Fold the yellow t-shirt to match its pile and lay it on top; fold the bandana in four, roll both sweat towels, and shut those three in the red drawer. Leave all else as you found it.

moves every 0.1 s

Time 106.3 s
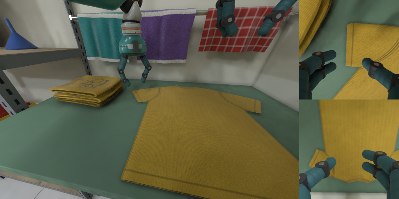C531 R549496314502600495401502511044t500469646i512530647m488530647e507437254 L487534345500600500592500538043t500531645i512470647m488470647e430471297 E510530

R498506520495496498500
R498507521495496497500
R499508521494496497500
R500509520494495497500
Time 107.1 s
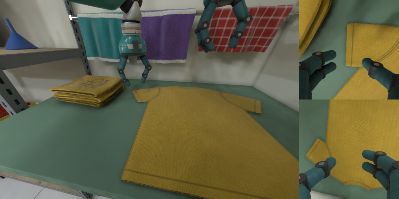C531 R549504330514597479401514497044t500469646i512530647m488530647e524448269 L487534345500600500592500538043t500531645i512470647m488470647e430471297 E510530

R503515511495496495500
R504515510496496495500
R504515507496496494500
R503514505497496495500
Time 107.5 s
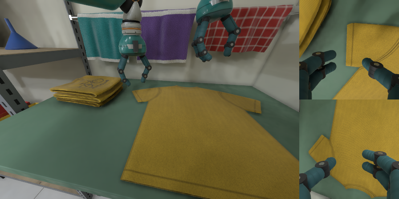C531 R551511334524593473403522489044t500469646i512530647m488530647e533456275 L487534345500600500592500538043t500531645i512470647m488470647e430471297 E510530

R503513504497497496500
R503511503498498496500e512514505
R503510501498498496500
R501508500498498497500
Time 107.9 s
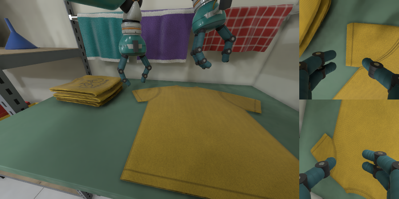C531 R552516335531590471405528485044t500469646i512530647m488530647e538462277 L487534345500600500592500538043t500531645i512470647m488470647e430471298 E510530

R501504500
R501502500500499499500
L500501500
hold
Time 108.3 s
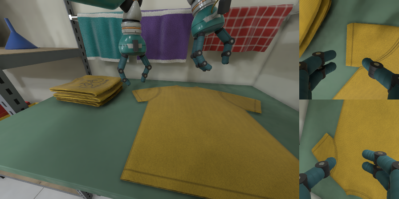C531 R553517335534590471406530483044t500469646i512530647m488530647e539464277 L487533345500600500592500538043t500531645i512470647m488470647e430471298 E510530

hold
R500501500
hold
hold
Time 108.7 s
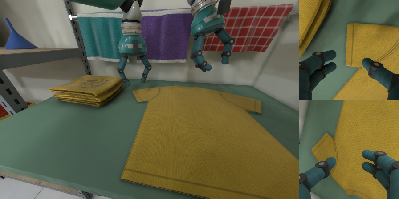C531 R553517335534590471406530483044t500469646i512530647m488530647e539464277 L487533345500600500592500538043t500531645i512470647m488470647e430471298 E510530

R501500500500501501500
R501501501500502502500
R502501501501502502500
R502502501501503502500
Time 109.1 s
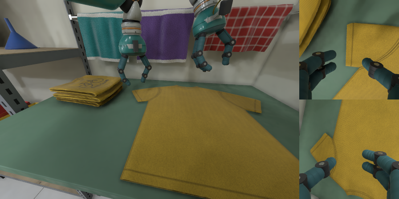C531 R553517335531591471405527486044t500469646i512530647m488530647e541464278 L487533345500600500592500538043t500531645i512470647m488470647e430471298 E510530

R501501501501503503500
R503503502502503504500
R503502503502504504500
R502502503502505504500e509504502
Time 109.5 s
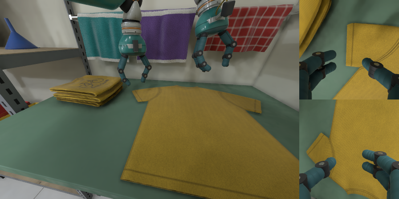C531 R554518336524593471403522492044t500469646i512530647m488530647e543463278 L487533345500600500592500538043t500531645i512470647m488470647e430471298 E510530

R504503503502505505500
R503502504503505505500
R504501505503506506500
R504501505503506506500e511504501
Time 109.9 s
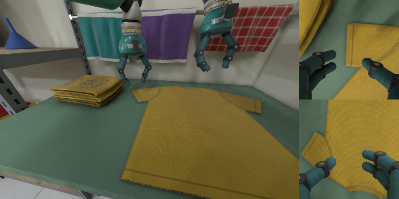C531 R555519338513595473401514501044t500469646i512530647m488530647e546464279 L487533345500600500592500538043t500531645i512470647m488470647e430471298 E510530

R504502506503506506500e507505501
R503501507504506507500e507503501
R504500508505507507500e510502501
R504498508505507507500e510501500
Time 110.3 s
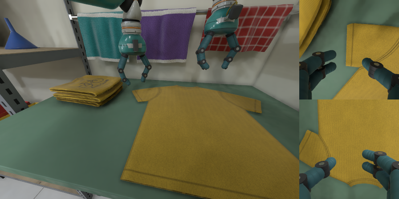C531 R557519341502597478401505511044t500469646i512530647m488530647e550466279 L487533345500600500592500538043t500531645i512470647m488470647e430471298 E510530

R503500507504506508500e510503501
R504499509505506508500e510503501
R503498510505506508500e510503500
R502496510505505508500e511503500
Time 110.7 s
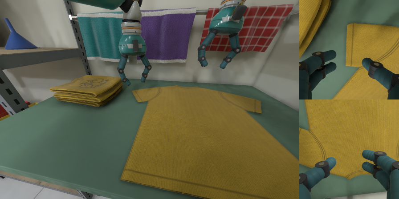C531 R558519345488598484402492520044t500469646i512530647m488530647e554466279 L487533345500600500592500538043t500531645i512470647m488470647e430471298 E510530

R502497509505505508500e511504500
R502495510505505509500e510503500
R501494509506504509500e510503500
R500497508505503509500e510506500
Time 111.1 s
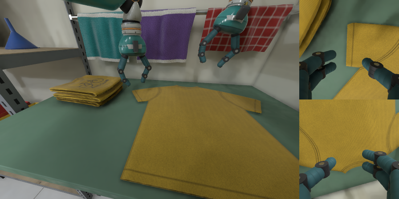C531 R558517349475597493406478525044t500469646i512530647m488530647e559468280 L487534345500600500592500538043t500531645i512470647m488470647e430472298 E510530

R500493509505503509500e511504499
R499496507504502509500e511506500
R497494507504501509500e510506499
R496493505504501509500e510505498
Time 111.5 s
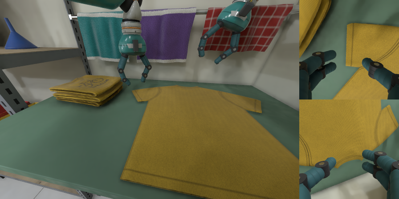C531 R557515352463593499410464527044t500469646i512530647m488530646e564470280 L487533345500600500592500538043t500531645i512470647m488470647e430471298 E510530

R495496503503500509500e510506498 L500500500
R495495502503500509500e510506498
R493498500502499509500e510508499
R493497499501498509500e510507498
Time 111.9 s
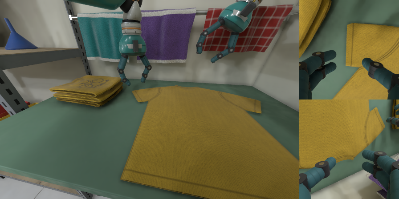C531 R554513352451587502416452525044t500469646i512530647m488530647e568473279 L488533345500600500592500538043t500531645i512470647m488470647e430471298 E510530

R491499497500498509500e510507499
R491500495499498510500e509508498
R491499493498497510500e509507498
R491502491497497509500e510508498
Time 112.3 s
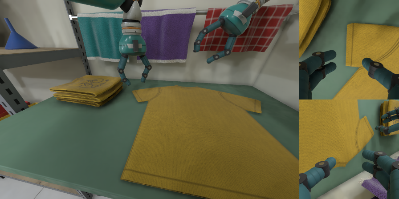C531 R550513350440580498422442524044t500469646i512530646m488530646e572476278 L488533345500600500592500538043t500531645i512470647m488470647e430471298 E510530

R490503490497497509500e509509497
R490501489496496509500e509508497
R491504486495496509500e509508497
R492507485494497509500e509510497
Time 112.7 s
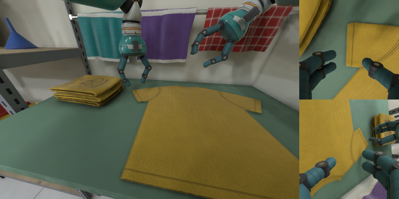C531 R546514344431571490429434525044t500469646i512530646m488530646e576480277 L487534345500600500592500538043t500531645i512470647m488470647e430472298 E510530

R492503486494497509500e508507496
R493507484493497509500e508508497
R494507484492497509500e508509497
R495504485492497509500e507507497
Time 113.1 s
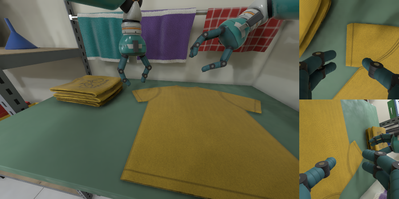C531 R544516338423560480437428529044t500469646i512530646m488530646e579484275 L488533345500600500592500538043t500531645i512470647m488470647e430471298 E510530

R495506484491498509500e507508497
R496506485491498508500e507508496
R498504485492498508500e507507496
R498506486492499507500e506508496
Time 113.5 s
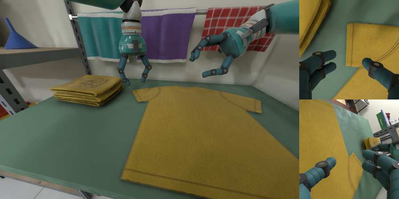C531 R542518331417548471444426537044t500469646i512530647m488530646e583487274 L488533345500600500592500538043t500531645i512470647m488470647e430471298 E510530

R499504487492499507500e506507496
R499505487491499507500e505507496
R500505488491500506500e505507496
R501503490493500506500e505506496
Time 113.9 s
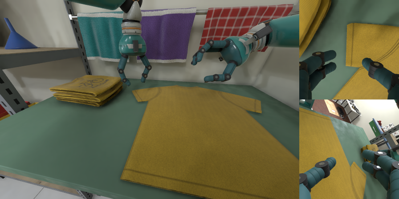C531 R542520326413536466451426546044t500469646i512530646m488530646e585491272 L488533345500600500592500538043t500531645i512470647m488470647e430471298 E510530

R501503490493500506500e505505496
R501505491493500505500e504506497
R501502493494500504500e504504497
R502502494495500504500e504504497
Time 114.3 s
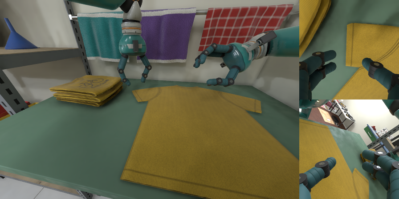C531 R542521322411526463457427554044t500469646i512530647m488530646e587493270 L488533345500600500592500538043t500531645i512470647m488470647e430471298 E510530

R502502495495501503500e503504497
R502502495495501503500e503503498
R501501496496500503500e502502498
R501502497497500502500e501502499
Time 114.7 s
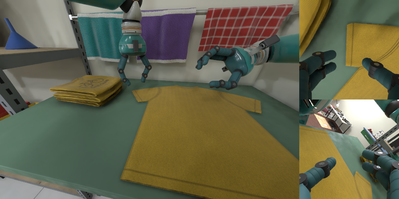C531 R543521320409520462460429559044t500469646i512530646m488530646e589494270 L488534345500600500592500538043t500531645i512470647m488470647e430471298 E510530

R500501498498500501500
hold
R500501499
hold
